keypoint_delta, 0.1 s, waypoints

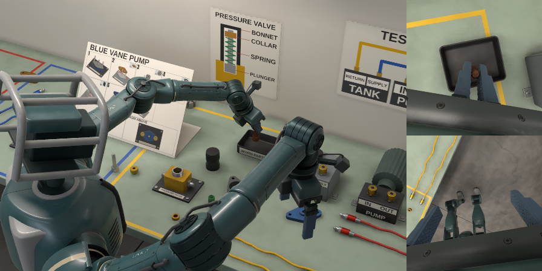R 183 961 966, 0 100 0, 29 0 -96, 110. L 158 1262 1666, 37 88 30, 61 1 -79, 11. Base. Camera 1363, -1 61 79, 100 1 0

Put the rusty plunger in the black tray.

R499500500 L499505501495500509508500491 B500500500
